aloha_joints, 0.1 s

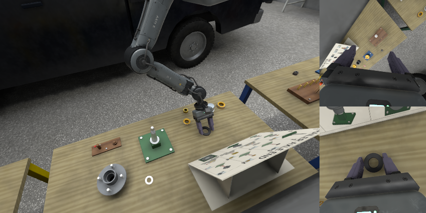R joints 6 45 -81 94 38 -49 -111, 312 -260 20, 57 -15 -81, -26 -97 0, 56. L joints -25 136 32 94 -69 39 -124, 518 386 634, 18 -10 -98, -94 -31 -14, 94. Torso joints 615. Base. Camera 545 -673 696, -58 34 -74, 58 81 -8
[-0.438, 2.369, 0.551, 1.636, -1.208, 0.682, -2.168, 1.00, 0.098, 0.781, -1.416, 1.645, 0.664, -0.859, -1.942, 0.59, 0.615, 0.000, 0.000, 0.000]

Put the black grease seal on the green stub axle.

[-0.438, 2.369, 0.551, 1.636, -1.207, 0.682, -2.167, 1.00, 0.097, 0.787, -1.414, 1.664, 0.676, -0.876, -1.947, 0.45, 0.615, 0.000, 0.000, 0.000]
